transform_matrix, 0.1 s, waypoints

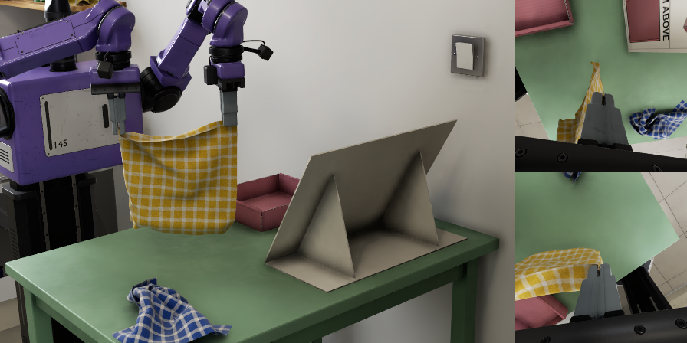R 470 -77 299, -1 0 -100, -46 -89 0, 2. L 556 132 295, 0 0 -100, 94 -35 0, 2. Base. Camera 1954 -828 685, -77 57 -28, 60 80 -3
right matrix: 0.887 -0.461 -0.009 0.470 -0.461 -0.887 0.000 -0.077 -0.008 0.004 -1.000 0.299; gripper: 0.002
left matrix: 0.351 0.936 0.003 0.556 0.936 -0.351 0.002 0.132 0.003 0.002 -1.000 0.295; gripper: 0.002
base: 0.000 0.000 0.000

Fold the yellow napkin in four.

right matrix: 0.928 -0.373 -0.001 0.490 -0.373 -0.928 -0.006 -0.078 0.001 0.006 -1.000 0.306; gripper: 0.000
left matrix: 0.257 0.966 -0.003 0.558 0.966 -0.257 0.010 0.140 0.008 -0.006 -1.000 0.302; gripper: 0.000
